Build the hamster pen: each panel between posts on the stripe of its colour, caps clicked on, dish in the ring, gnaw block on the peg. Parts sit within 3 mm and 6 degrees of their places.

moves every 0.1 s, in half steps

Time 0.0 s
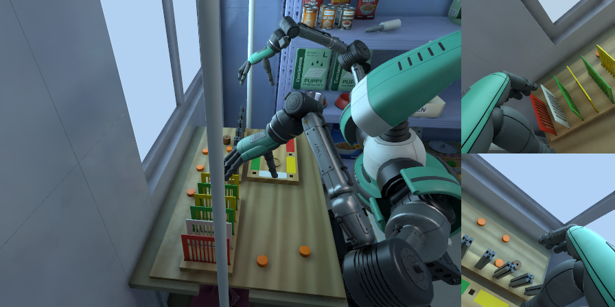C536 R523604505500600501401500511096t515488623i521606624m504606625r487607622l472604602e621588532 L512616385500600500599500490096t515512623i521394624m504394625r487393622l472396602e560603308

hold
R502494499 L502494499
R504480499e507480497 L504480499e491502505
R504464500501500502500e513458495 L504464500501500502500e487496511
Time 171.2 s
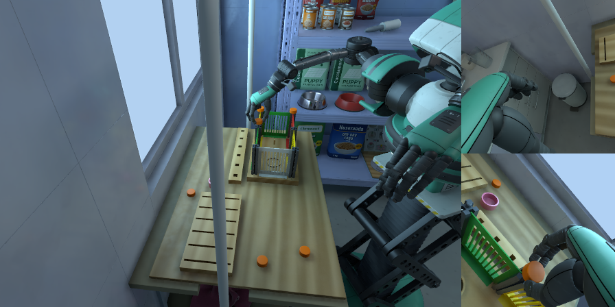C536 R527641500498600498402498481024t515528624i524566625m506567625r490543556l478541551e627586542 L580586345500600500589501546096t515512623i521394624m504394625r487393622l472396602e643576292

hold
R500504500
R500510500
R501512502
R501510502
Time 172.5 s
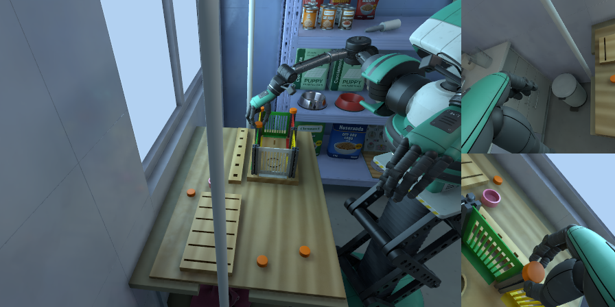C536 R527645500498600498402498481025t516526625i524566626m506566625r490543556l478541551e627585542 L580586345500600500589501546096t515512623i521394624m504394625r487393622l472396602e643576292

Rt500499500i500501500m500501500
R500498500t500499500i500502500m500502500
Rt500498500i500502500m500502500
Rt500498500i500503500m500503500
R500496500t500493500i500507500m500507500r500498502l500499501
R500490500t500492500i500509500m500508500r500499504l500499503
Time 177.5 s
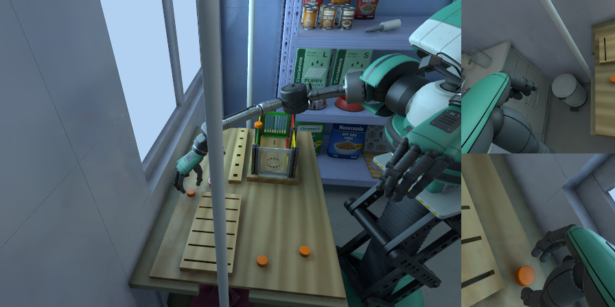C536 R460676442500600500414500449046t515517624i524578626m507577625r490540566l478539559e557611484 L580586345500600500589501546096t515512623i521394624m504394625r487393622l472396602e643576292

R500500500500498500500
hold
hold
R500514500
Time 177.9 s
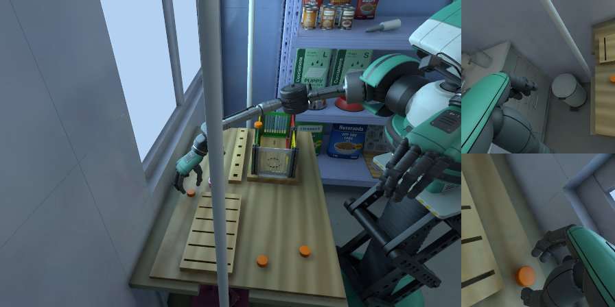C536 R460676442500600500414500448046t515517624i524578626m507577625r490540566l478539559e557611484 L580586345500600500589501546096t515512623i521394624m504394625r487393622l472396602e643576292

R501528502
R501532502
R500526500
R499516498
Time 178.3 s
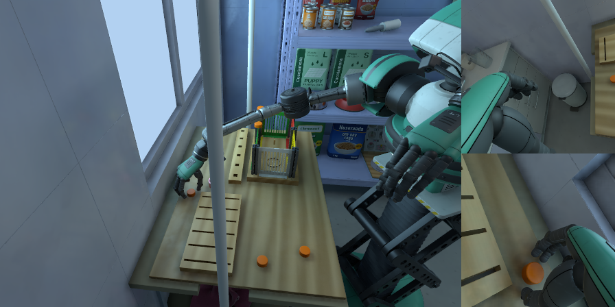C536 R460683442500600500414500449046t515517624i524578626m507577625r490540566l478539559e557614481 L580586345500600500589501546096t515512623i521394624m504394625r487393622l472396602e643576292

hold
hold
hold
Rt500505500i500494500m500495500
hold
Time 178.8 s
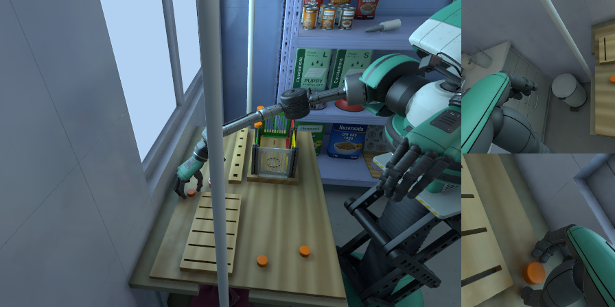C536 R460683442500600500414500449041t515519624i524575626m507575625r490540566l478539559e557614480 L580586345500600500589501546096t515512623i521394624m504394625r487393622l472396602e643576292

Ri500494500m500495500
Rt500504500i500493500m500495500
Ri500493500m500495500
Rt500503500i500493499m500495500
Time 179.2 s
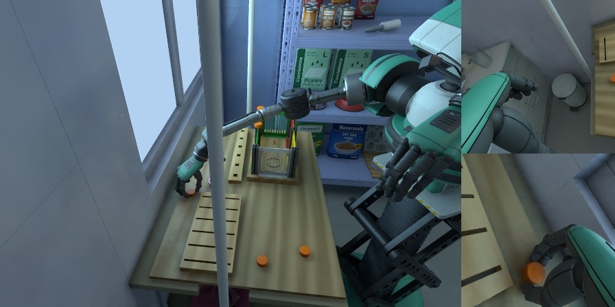C536 R460683442500600500414500449029t516523624i524567626m507568625r490540566l478539559e557614480 L580586345500600500589501546096t515512623i521394624m504394625r487393622l472396602e643576292

Rt500504500i500493499m500495500
Ri500494500m500495500
Rt500499500i499500500m500498500
Rt500506499i499498499m500498499
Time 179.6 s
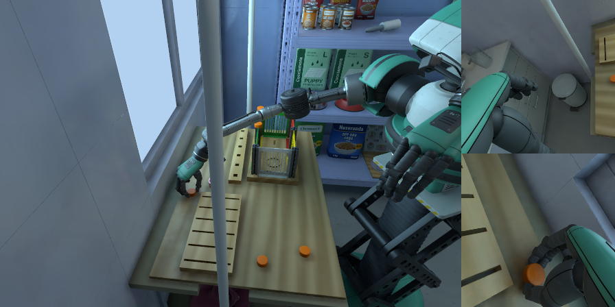C536 R460683442500600500414500449026t515523625i524563626m507565626r490540566l478539559e557614480 L580586345500600500589501546096t515512623i521394624m504394625r487393622l472396602e643576292

Rt501512497i499496498m500497498r500500497l501501498
Rt501516496i499494498m499495498
R502490499i499494498r500500497l501500497
R508474499i499492498m500493498r500500497l500500498
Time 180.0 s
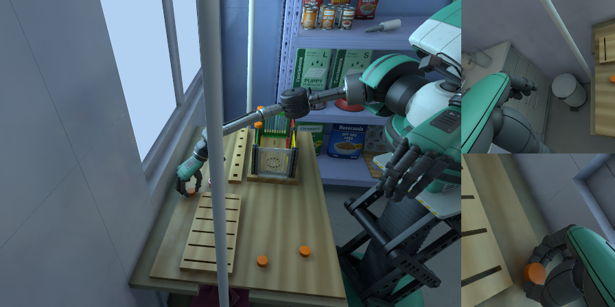C536 R460682442500600500414500448023t515526624i524563625m506565625r490540563l479540557e557614481 L580586345500600500589501546096t515512623i521394624m504394625r487393622l472396602e643576292

R525452503500496500500r500500497l500500498e506474562
R551436511500492500500r500500497l500500498e516464594
R572428520500488500500e532464608
R584426530498484501500i499493498r500501497l500501498e540466605
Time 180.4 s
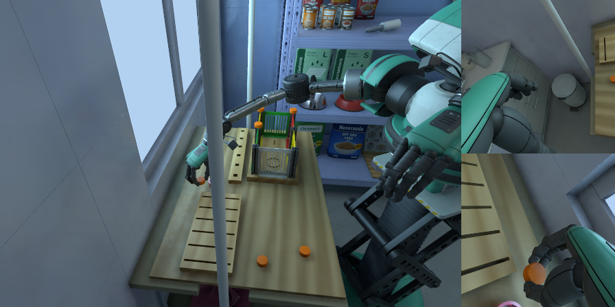C536 R472668444499600500418499443023t515526624i524563625m507565625r490540559l479540554e561607499 L580586345500600500589500546096t515512623i521394624m504394625r487393622l472396602e643576292

R586428536497480499500e547466596
R586432540499476498500m499493497l500501498
R585430543499474498500r499501498l500501498
R583430545499472498500
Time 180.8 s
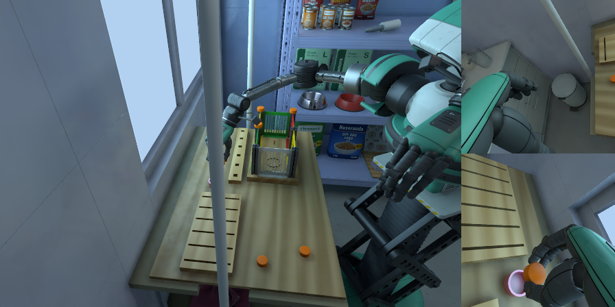C536 R489655451499600499427499431023t515526624i524563625m506565625r490541557l478541552e572601518 L580586345500600500589500546096t515512623i521394624m504394625r487393622l472396602e643576292

R585434549501468497500
R586438551501464497500r500502499
R588442552499460498500
R589446554499458498500
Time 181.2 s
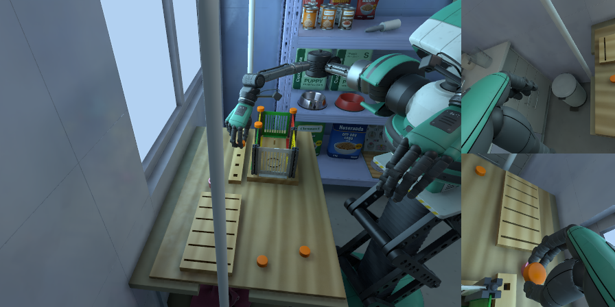C536 R510641463499600500450499413023t515526624i524563625m506565625r490543556l478542551e586595530 L580586345500600500589500546096t515512623i521394624m504394625r487393622l472396602e643576292

R592456557499452498500
R593464559499448496500
R594474561499444496500
R589484560499442498500
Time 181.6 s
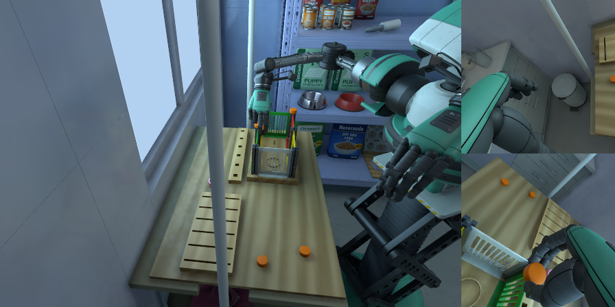C536 R531634475499600499487499401023t515526624i524563625m506565625r490543556l478542551e601589538 L580586345500600500589500546096t515512623i521394624m504394625r487393622l472396602e643576292

R586492557499442498500
R581498555499442496500e538496511
R577506552499440496500
R574512549499440498500
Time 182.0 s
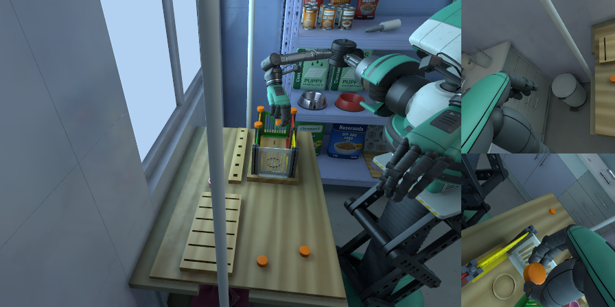C536 R548634486500600498530498405023t515526624i524563625m506565625r490543556l478542551e611587540 L580586345500600500589501546096t515512623i521394624m504394625r487393622l472396602e643576292

R570516549499442498500
R564518544499446496500
R552520536500456496500
R534522523501470497500
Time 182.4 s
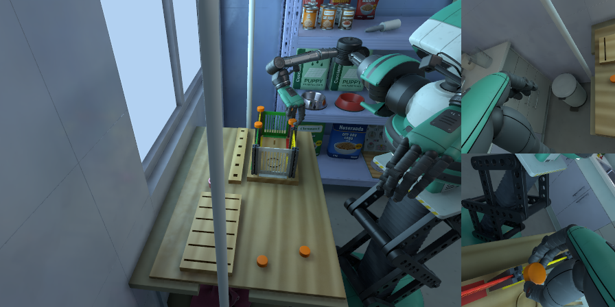C536 R561639494502600499561498421023t515526624i524563625m506565625r490543556l478542551e617586541 L580586345500600500589501546096t515512623i521394624m504394625r487393622l472396602e643576292

R517518511499482498500
R506508504
hold
hold
R500500500
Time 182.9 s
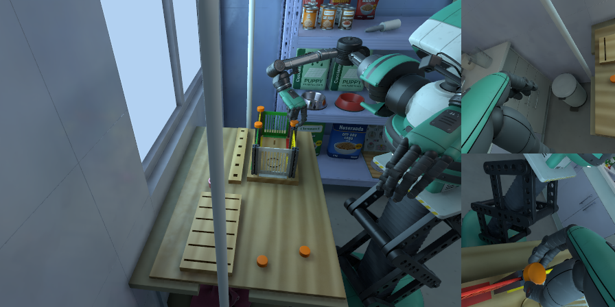C536 R563640495502600498565497424023t515526624i524563625m506565625r490543556l478542551e618586541 L580586345500600500589501546096t515512623i521394624m504394625r487393622l472396602e643576292

R502504499501500504500
R502508499504500505500
R503510501504500505500
R503510501
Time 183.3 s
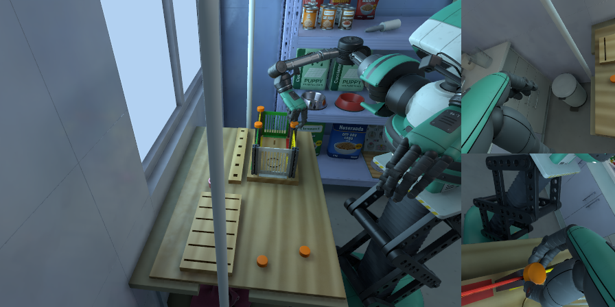C536 R563642495499600501565501424023t515526624i524563625m506565625r490543556l478542551e619585541 L580586345500600500589501546096t515512623i521394624m504394625r487393622l472396602e643576292

R500510500
R500512500
R500512500
hold
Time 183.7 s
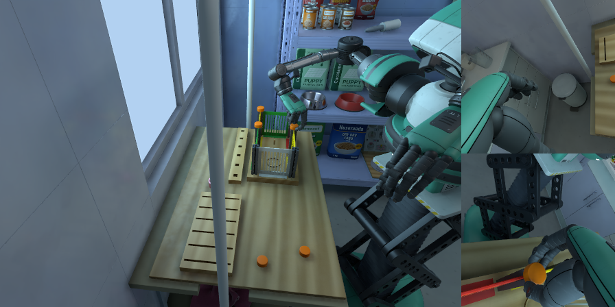C536 R563645495499600501565501424023t515526624i524563625m506565625r490543556l478542551e618585541 L580586345500600500589501546096t515512623i521394624m504394625r487393622l472396602e643576292

hold
Rt500511497i499494498m500495498
R500498500t500504499i499498499m500498499
Rt500499500i500501500m500501500
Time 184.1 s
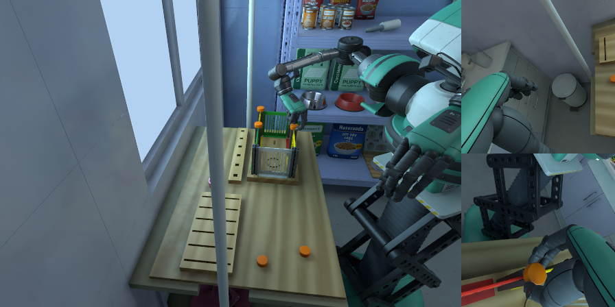C536 R563645495499600501565501424024t515525624i524563625m506565625r490543556l478542551e618585541 L580586345500600500589501546096t515512623i521394624m504394625r487393622l472396602e643576292

Rm500501500
Rt500499500i500502500m500502500
R500498500t500498500i500502500m500502500
R500496500t500495500i500506500m500506500r500499501l500500501
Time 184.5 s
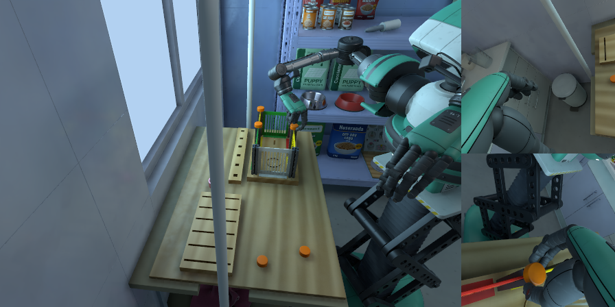C536 R563644495499600501565501424029t515523624i524566625m506568625r490543556l478542551e618585541 L580586345500600500589501546096t515512623i521394624m504394625r487393622l472396602e643576292

R500490500t500491500i500512500m500509500r500498504l501498503
R502482499t500494500m500508500l501497504
R505478496r500499506l501497504
R510480488r500499505
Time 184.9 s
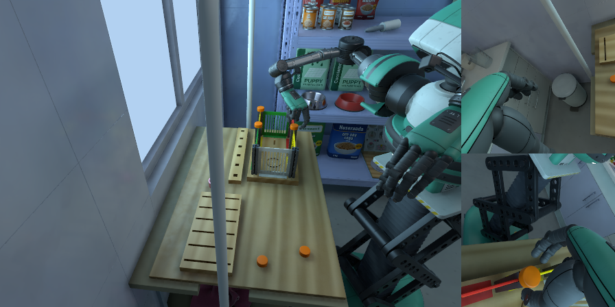C536 R564641494499600501565501424046t515516624i524577625m506577625r490541561l479538556e619585541 L580586345500600500589501546096t515512623i521394624m504394625r487393622l472396602e643576292

R516486479r500499504l500500502
R521496475499500498500r500500502
R519502476r500500502l501500502
R511502485r500500502l501500502
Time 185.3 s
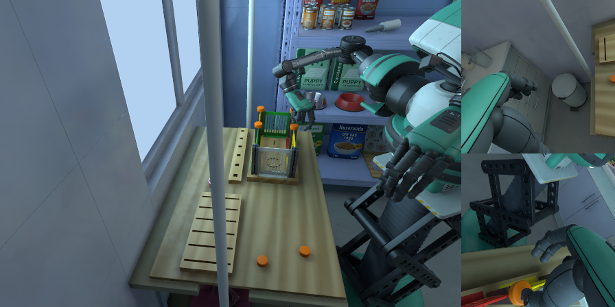C536 R567640489500600500565500424046t515516624i524577625m506577625r490540565l479538558e620584541 L580586345500600500589501546096t515512623i521394624m504394625r487393622l472396602e643576292

R505500496e503508501
Rl500501501
hold
R500500500
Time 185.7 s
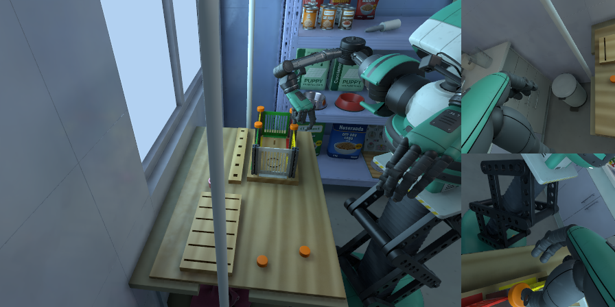C536 R568640489500600500565500424046t515516624i524577625m506577625r490540566l479539559e621585541 L580586345500600500589501546096t515512623i521394624m504394625r487393622l472396602e643576292

R502506499
R502512499497500499500
R502516499
R502520499
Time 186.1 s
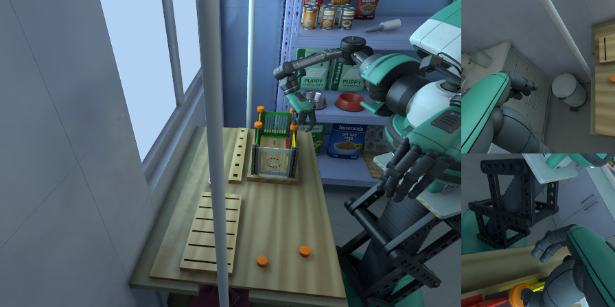C536 R568641489500600500565500424047t515515624i524577625m506577625r490540566l479539559e621585541 L580586345499600500589501546096t515512623i521394624m504394625r487393622l472396602e643576292

R503524501t500501501
R501528502
hold
R499528503t500503501
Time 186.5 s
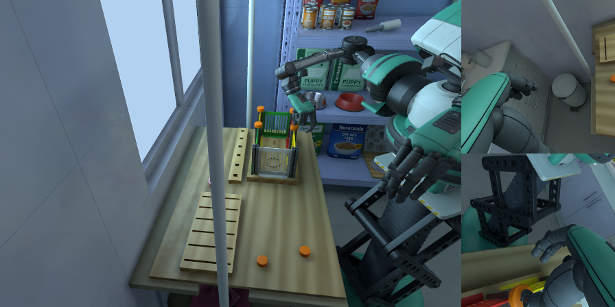C536 R568642488498600502565503424048t515514624i524577625m506577625r490540566l479539559e621585541 L581586344499600500589501546096t515512623i521394624m504394625r487393622l472396602e643576292

hold
Rt500504501
R497524503
R497512503t500505501
R497498503
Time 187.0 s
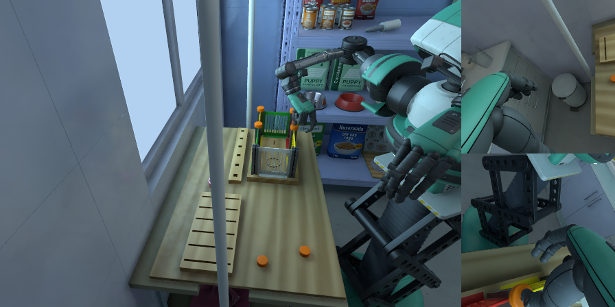C536 R568641489498600502565503424047t515515624i524577625m506577625r490540566l479539559e621585541 L581586345499600500589501546096t515512623i521394624m504394625r487393622l472396602e643576292

R497488497t500504501
R498480484
R496482450499500498500t500498500
R492492417
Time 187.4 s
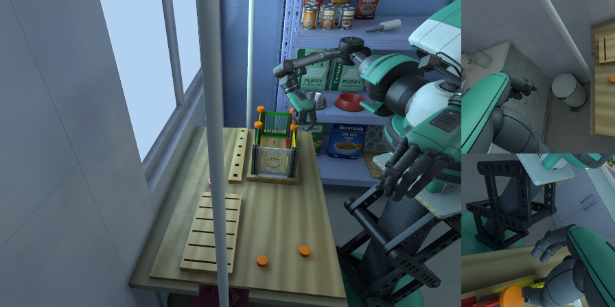C536 R567638484500600500565500424043t515519625i524577625m506577625r490540566l479539559e618586541 L580586345500600500589501546096t515512623i521394624m504394625r487393622l472396602e643576292

R488500394
R486504383
R486506379
R486508379
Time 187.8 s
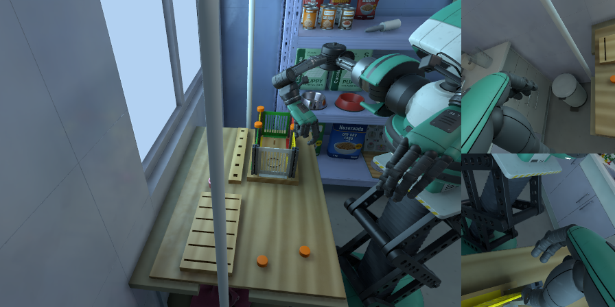C536 R564639463501600501565500424045t515517625i524577625m506577625r490540566l479539559e599591537 L580586345500600500589501546096t515512623i521394624m504394625r487393622l472396602e643576292

R486510379
R486514379e403526436
R487524381
R489536385
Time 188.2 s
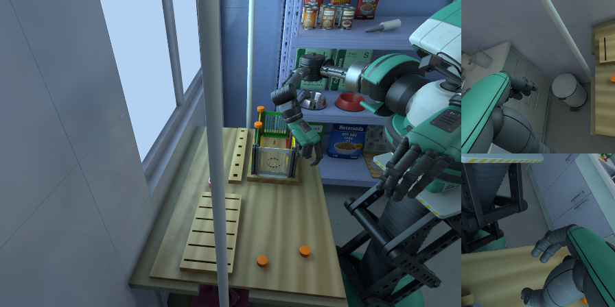C536 R561642437502600501565499424045t515517625i524577625m506577625r490540566l479539559e577597523 L580586345499600500589501546096t515512623i521394624m504394625r487393622l472396602e643576292

R490546388
R488550389e438528414
R487556392
R488558394
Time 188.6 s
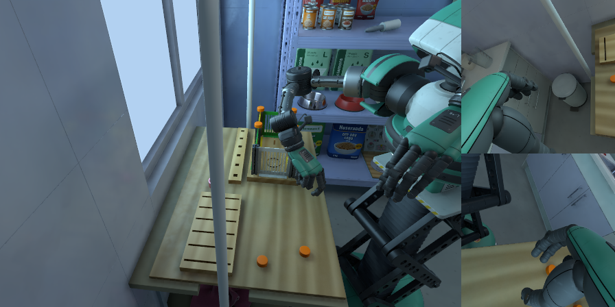C536 R558652413502600501565499424045t515517625i524577625m506577625r490540566l479539559e562604504 L580586345500600500589501546096t515512623i521394624m504394625r487393622l472396602e643576292

R488560394
R488562395
R489564397e482528402
R490564405
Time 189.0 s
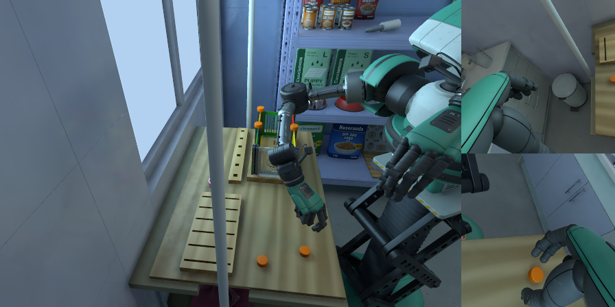C536 R555667388502600501565499424045t515517625i524577625m506577625r490540566l479539559e556611482 L580586345500600500589501546096t515512623i521394624m504394625r487393622l472396602e643576292

R491556431
R494548462
R496528484
hold
